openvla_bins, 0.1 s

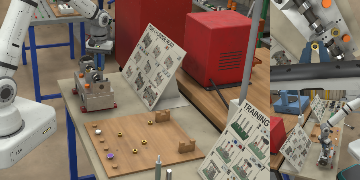R -157 -103 1769, -2 89 46, -98 -11 16, 16. Base. Camera 871, 2 -89 -46

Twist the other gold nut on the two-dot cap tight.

128 128 128 130 135 131 0 128 128 128
